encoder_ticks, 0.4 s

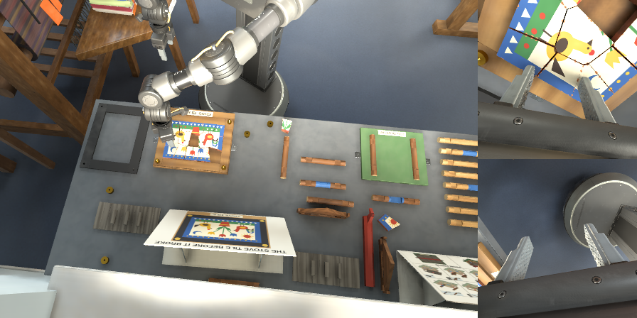R joints 102 17 -114 135 -68 -6 92, 357 -144 122, 0 0 -100, -92 -39 0, 71. L joints 88 -3 -119 49 -66 17 108, 628 76 43, 0 0 -100, 63 78 0, 60. Torso joints 689. Base. Camera 900 587 1179, -29 -20 -94, -58 81 1
3208,2241,754,3589,1276,1982,3093,71,3050,2009,694,2610,1297,2239,3275,60,689,0,0,2048

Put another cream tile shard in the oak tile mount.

3209,2239,754,3589,1276,1983,3095,71,3092,2076,737,2746,1270,2199,3299,68,689,0,0,2048
